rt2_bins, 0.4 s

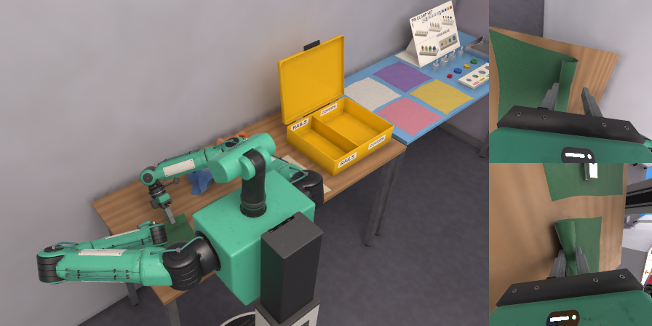R 531 64 26, -62 -1 -79, -79 0 62, 20. L 513 198 43, 70 -1 -72, 72 1 70, 46. Base. Camera -689 591 1519, 59 -44 -67, -61 -79 -1

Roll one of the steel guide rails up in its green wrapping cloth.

0 127 128 128 127 78 129 255 130 128 131 128 175 128 135 128 128 128
